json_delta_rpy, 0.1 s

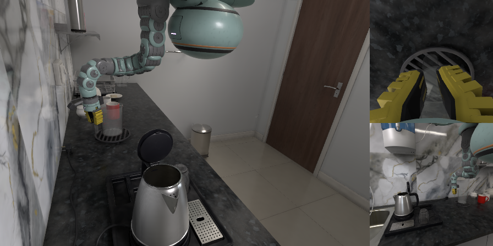R 497 -63 123, -11 -6 -99, 59 -81 -1, 12. Camera 496 925 530, -39 -83 -39, -92 39 8

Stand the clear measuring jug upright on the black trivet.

{"arm": {"position": {"x": -0.4, "y": 0.9, "z": -3.1}, "rotation": {"roll": 0.4, "pitch": 0.0, "yaw": -0.2}, "grip": 0.59}}
